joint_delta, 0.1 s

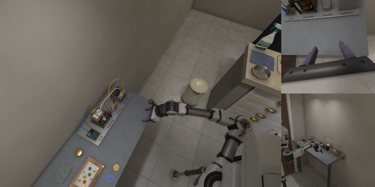R joints 111 98 -84 125 94 -55 10, 633 -276 110, 59 6 -81, 11 -99 1, 70. Torso joints 606. Base. Camera 575 115 960, 15 -53 -84, -92 -38 7

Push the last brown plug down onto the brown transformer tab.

done
